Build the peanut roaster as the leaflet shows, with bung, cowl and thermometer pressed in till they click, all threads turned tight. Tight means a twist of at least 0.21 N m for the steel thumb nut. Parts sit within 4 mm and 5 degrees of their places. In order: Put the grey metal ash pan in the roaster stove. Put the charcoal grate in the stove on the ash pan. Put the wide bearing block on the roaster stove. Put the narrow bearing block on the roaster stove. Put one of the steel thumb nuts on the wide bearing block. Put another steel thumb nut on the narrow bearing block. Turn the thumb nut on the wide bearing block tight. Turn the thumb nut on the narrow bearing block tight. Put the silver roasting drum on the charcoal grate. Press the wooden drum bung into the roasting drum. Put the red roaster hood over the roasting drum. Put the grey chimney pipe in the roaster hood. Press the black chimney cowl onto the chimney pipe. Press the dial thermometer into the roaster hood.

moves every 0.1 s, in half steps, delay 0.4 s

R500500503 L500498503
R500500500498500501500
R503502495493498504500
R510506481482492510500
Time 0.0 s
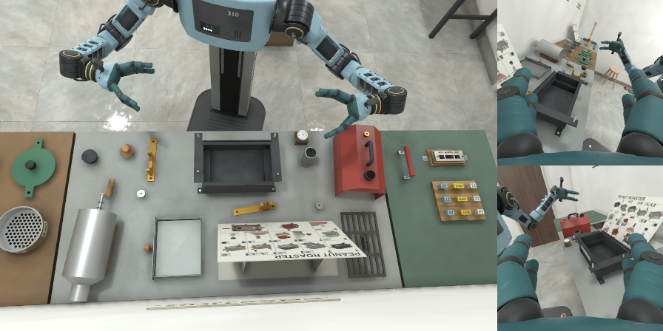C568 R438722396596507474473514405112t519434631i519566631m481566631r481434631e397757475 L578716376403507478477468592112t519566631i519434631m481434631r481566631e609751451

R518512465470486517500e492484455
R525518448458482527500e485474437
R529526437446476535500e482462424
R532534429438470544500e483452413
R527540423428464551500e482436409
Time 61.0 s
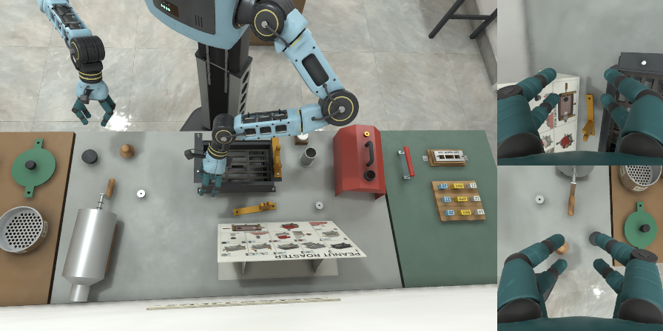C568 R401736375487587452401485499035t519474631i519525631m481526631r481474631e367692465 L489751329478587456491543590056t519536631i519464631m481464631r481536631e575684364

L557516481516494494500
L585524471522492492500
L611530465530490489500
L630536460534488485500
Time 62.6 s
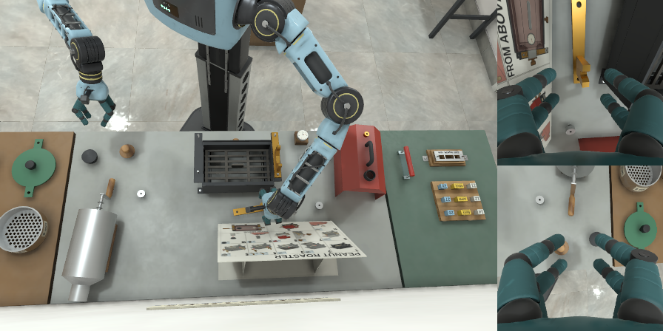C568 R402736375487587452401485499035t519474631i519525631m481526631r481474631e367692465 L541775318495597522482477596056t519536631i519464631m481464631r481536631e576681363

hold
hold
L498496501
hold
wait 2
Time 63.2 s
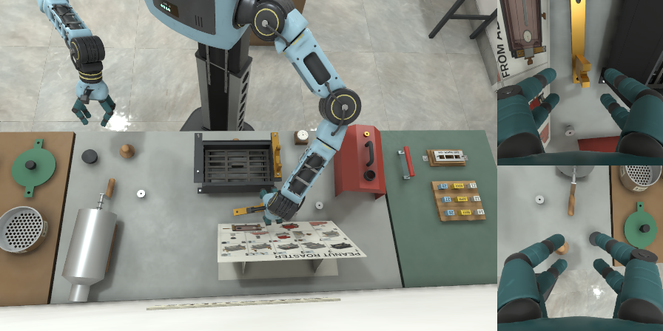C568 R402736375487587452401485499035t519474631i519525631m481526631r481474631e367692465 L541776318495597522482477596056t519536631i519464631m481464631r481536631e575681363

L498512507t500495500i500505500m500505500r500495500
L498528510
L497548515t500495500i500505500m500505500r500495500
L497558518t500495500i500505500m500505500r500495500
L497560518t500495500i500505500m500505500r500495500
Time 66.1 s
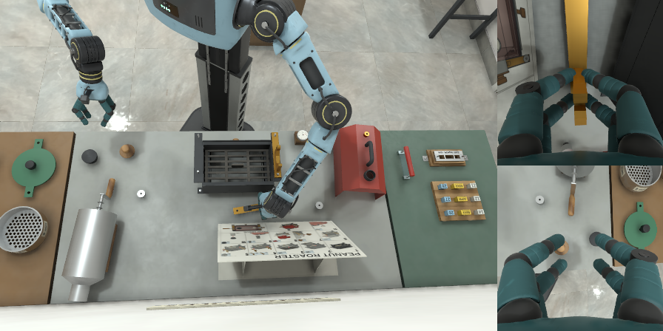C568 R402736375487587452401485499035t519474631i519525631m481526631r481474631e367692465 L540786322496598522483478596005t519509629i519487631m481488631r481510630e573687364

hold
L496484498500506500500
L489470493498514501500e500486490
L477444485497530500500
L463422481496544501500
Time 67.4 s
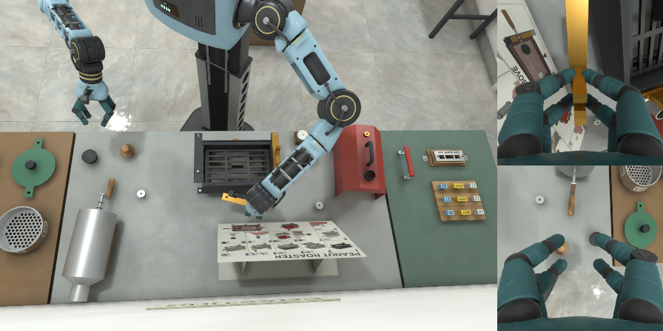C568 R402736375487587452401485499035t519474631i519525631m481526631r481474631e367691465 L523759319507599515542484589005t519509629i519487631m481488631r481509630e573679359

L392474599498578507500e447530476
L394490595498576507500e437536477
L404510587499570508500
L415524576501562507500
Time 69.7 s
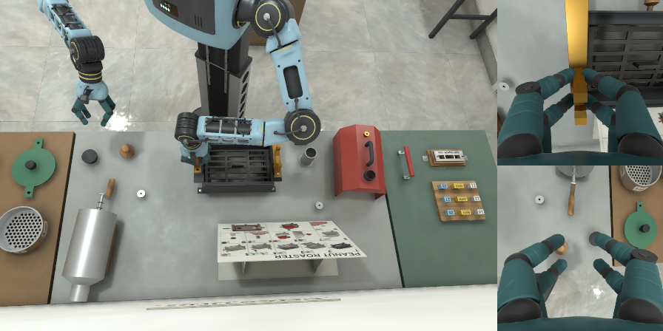C568 R402736375487587452401485499035t519474631i519525631m481526631r481474631e367691465 L480759354505600501600495503005t519509630i519487631m481488631r481510630e553693354

L500512503
L501512502
L501510502
L501510502
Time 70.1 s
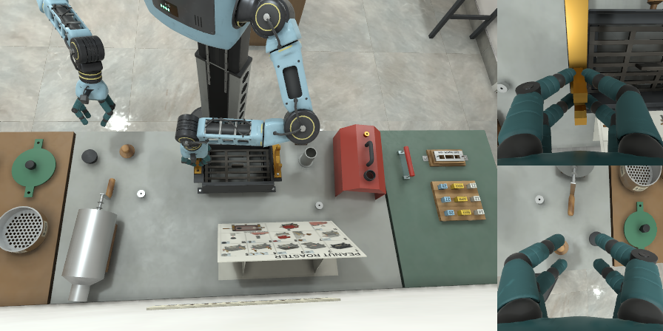C568 R402736375487587452401485499035t519474631i519525631m481526631r481474631e367691465 L480762354505600501600495503005t519509630i519487631m481488631r481510630e553693355

L501510502
hold
hold
hold
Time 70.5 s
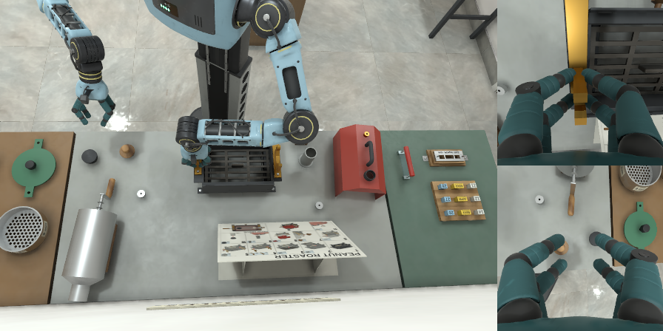C568 R402736375487587452401485499035t519474631i519525631m481526631r481474631e367691465 L480764354505600501600495503005t519509630i519487631m481488631r481510630e552694355

hold
L501498502
hold
Lt500478488i500539470m500539470
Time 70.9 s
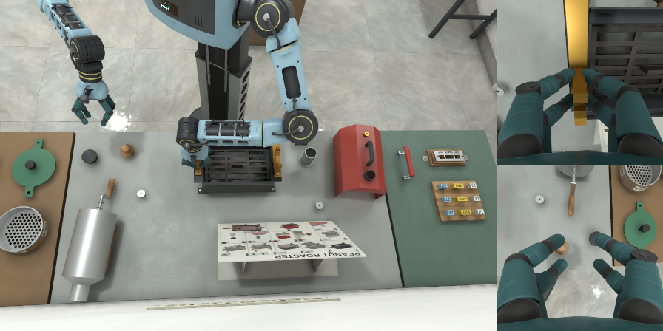C568 R402736375487587452401485499035t519474631i519525631m481526631r481474631e367691465 L480765354505600501600495503005t519509630i519488631m481488631r481510630e552694355

hold
L501496502
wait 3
L501500502t500484492i500530481m500530481r500475486
Lt500495498i500510496m500510496r500492497
Lt500501500i500499500m500499500r500501500
Lt500503500i500497500m500497500r500503500
L501500502t500506500i500495500m500495500r500505500
Lt500515500i500487499m500487499r500515500
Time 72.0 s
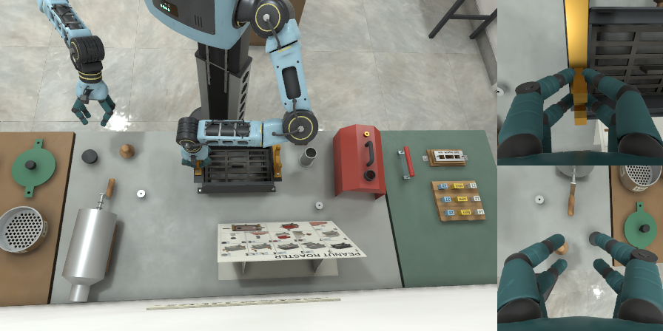C568 R402736375487586452401485499035t519474631i519525631m481526631r481474631e367691465 L480765354505600501600495503006t519509630i519487631m481488631r481510630e552694355

Lt500514501i500489500m500488500
Lt500509501i500493500m500492500r500510501
hold
hold
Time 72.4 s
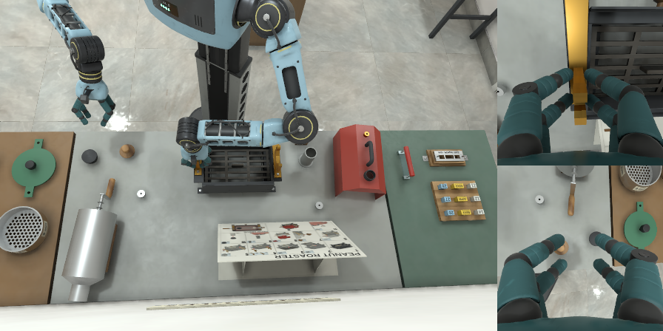C568 R402736375487587452401485499035t519474631i519525631m481526631r481474631e367692465 L480765354505600501600495503019t519516630i519481631m481482631r481516630e552694355

L501498502
L501494502
L500486503
L498470501
L498452501
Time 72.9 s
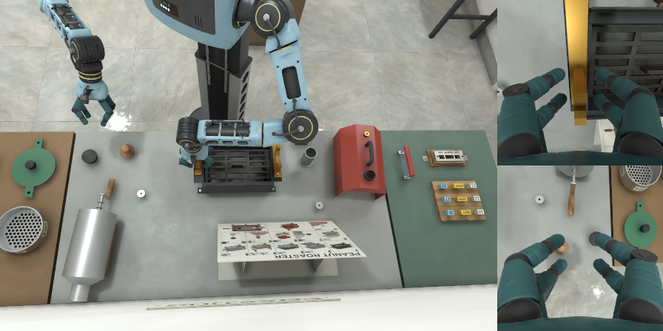C568 R402736375487587452401485499035t519474631i519525631m481526631r481474631e367691465 L480765354505600501600495503035t519526631i519474631m481474631r481526631e552694355

L500436500
L505430496497496503500
L521436488491482508500
L541448477484464516500
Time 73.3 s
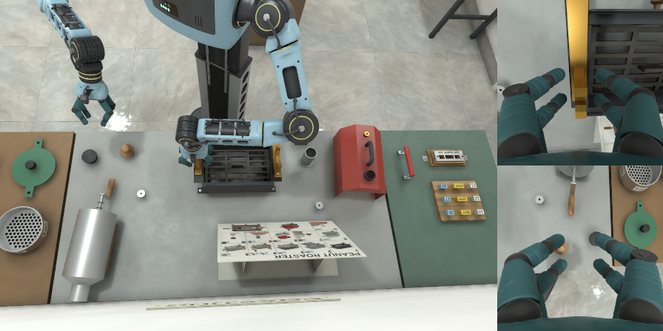C568 R402736375487587452401485499035t519474631i519525631m481526631r481474631e367691465 L480759354504600501600496503035t519526631i519474631m481474631r481526631e553693355

L569468461474440524500
L593484446467418532500
L611500437461402537500
L621510433461394540500
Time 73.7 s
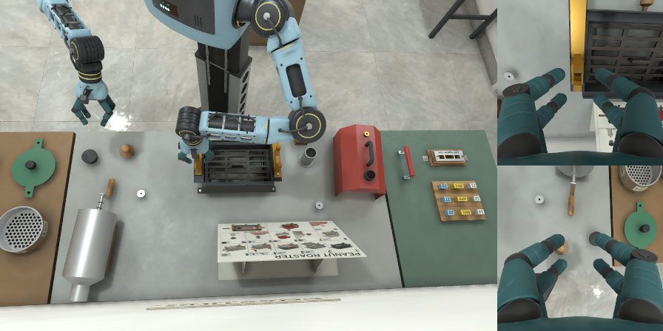C568 R401736375487587452401485499035t519474631i519525631m481526631r481474631e367691465 L482749352500600497599500513035t519526631i519474631m481474631r481526631e559688354

L626518432465392539500
L628526436472390536500
L631534441483390532500
L634540449490388532500
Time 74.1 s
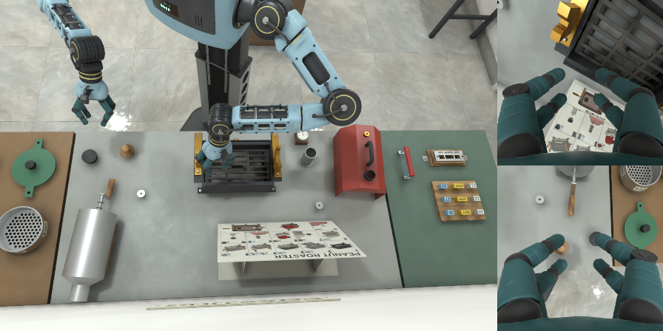C568 R402736375487586452401485499035t519474631i519525631m481526631r481474631e367691465 L500748341488595471575528560035t519525631i519474631m481474631r481526631e580675364

L638544456494388534500
L641546464494388534500
L643548473494388534500
L642550481497388534500
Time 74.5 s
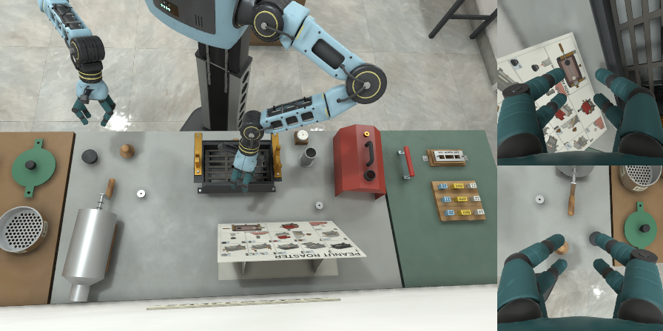C568 R402736375487587452401485499035t519474631i519525631m481526631r481474631e367692465 L523754329495588453515547587035t519525631i519474631m481474631r481526631e587663370

L640552488502388534500
L638554495509388536500
L637556503522388539500
L632556513532392541500
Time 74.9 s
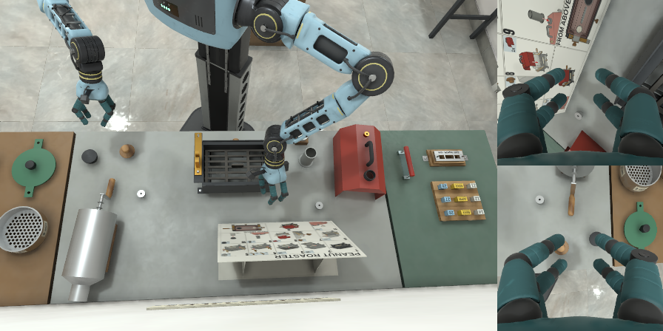C568 R402736375487586452401485499035t519474631i519525631m481526631r481474631e367691465 L548762323510587453447545572035t519525631i519474631m481474631r481526631e589658372

L620554520536398540500
L602552523535408536500
L576546520530426530500
L552540519522444523500
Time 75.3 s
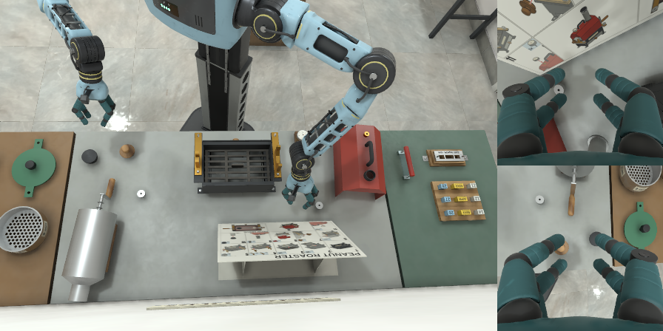C568 R402736375487587452401485499035t519474631i519525631m481526631r481474631e367691465 L573773324515595473405522523035t519525631i519474631m481474631r481526631e589657373

L528530516514466514500
L512520511508482506500
hold
hold
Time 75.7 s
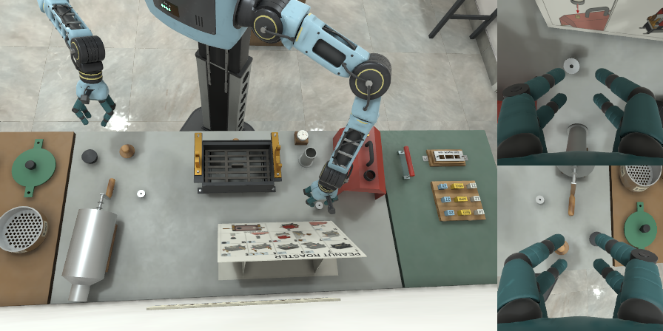C568 R402736375487587452401485499035t519474631i519525631m481526631r481474631e367691465 L589782328503600496403502478035t519525631i519474631m481474631r481526631e588663372

L500498503
hold
hold
L500512503
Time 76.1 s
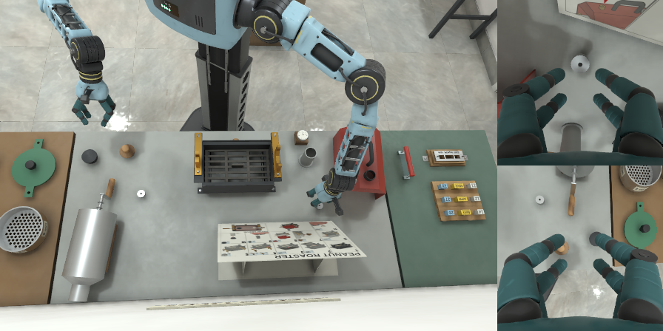C568 R402736375487587452401485499035t519474631i519525631m481526631r481474631e367691465 L590785329500600500405500470035t519525631i519474631m481474631r481526631e588666372

L500526503
L498540504
L500546503
L500540503
L500530503e485528491
L500516503
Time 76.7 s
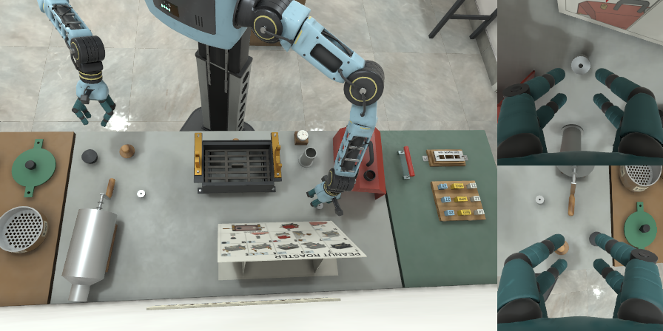C568 R402736375487587452401485499035t519474631i519525631m481526631r481474631e367692465 L590788329500600500405500470035t519525631i519474631m481474631r481526631e587670371

hold
hold
hold
Lt500494500i500506500m500506500r500494500
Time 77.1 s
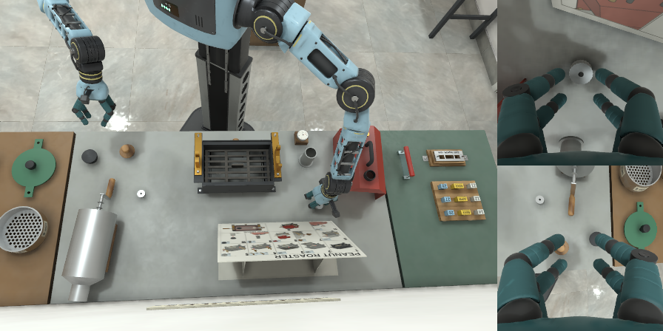C568 R402736375487587452401485499035t519474631i519525631m481526631r481474631e367691465 L590795329500600500405500470035t519525631i519474631m481474631r481526631e584676371

Lt500488500i500512500m500512500r500487500
Lt500488500i500512500m500512500
Lt500499500i500503500m500503500r500497500
Lt500495497i500509496m500505497r500495497
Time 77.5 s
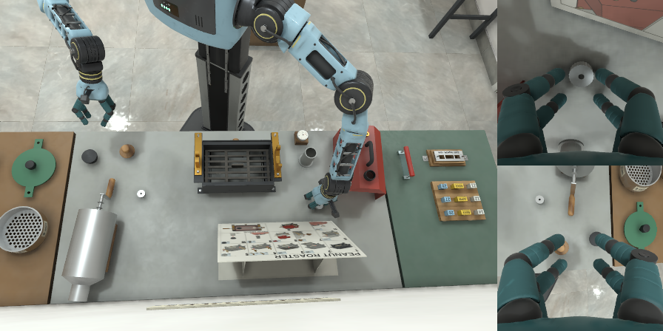C568 R402736375487587452401485499035t519474631i519525631m481526631r481474631e367692465 L590796329500600500405500470033t519524631i519475631m481475631r481525631e584676370

Lt500490495i500518492m500512494r500488494
L500498503t500485494i500523490m500517492r500482491
L497490503i500521491r500486493
L497480503498498501500t500484494i500524490m500510496r500490495
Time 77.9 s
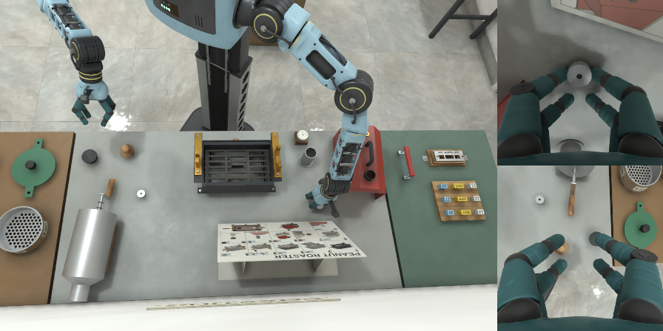C568 R402736375487587452401485499035t519474631i519525631m481526631r481474631e367692465 L590795329500600500405500470024t519520632i519479632m481484631r481516631e584676370

L497472503
L500468503
L500472503
L500478503
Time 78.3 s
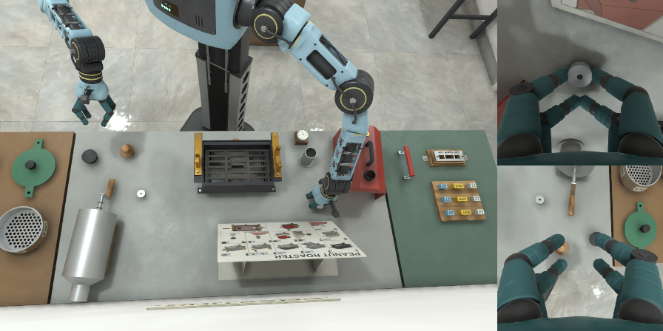C568 R402736375487587452401485499035t519474631i519525631m481526631r481474631e367692465 L590794329500600500405500470022t519518631i519481631m481494626r481506626e585675371

L498488501
hold
hold
hold
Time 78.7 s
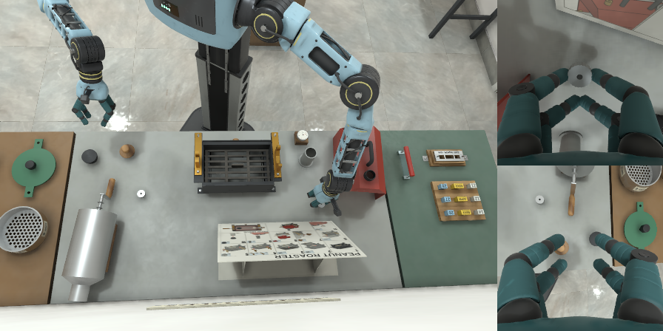C568 R402736375487587452401485499035t519474631i519525631m481526631r481474631e367692465 L590790329500600499405500469021t519518631i519481631m481494627r481506626e586670371

L490490500499502498500
L480482498
L460464492500506500500
L440450484500508500500
L420432478500510500500
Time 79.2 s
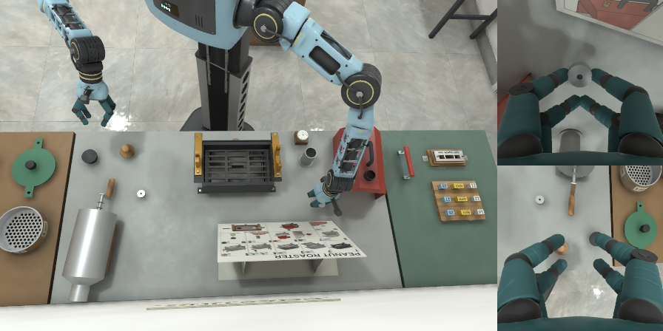C568 R402736375487587452401485499035t519474631i519525631m481526631r481474631e367692465 L590789329500600500405500470021t519518631i519481631m481494627r481506626e587670371

L404420475500510500500
L395412473500512500500
L392410473501512502500
L393408471501514502500
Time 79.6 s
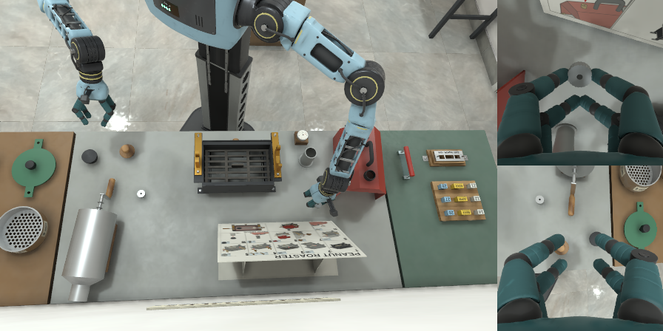C568 R402736375487587452401485499035t519474631i519525631m481526631r481474631e367692465 L583783327500600499404500473021t519518631i519481631m481494627r481506626e588664371

L393408471501512502500
L393408471500512500500
L391410471500512500500
L391410471503514500500
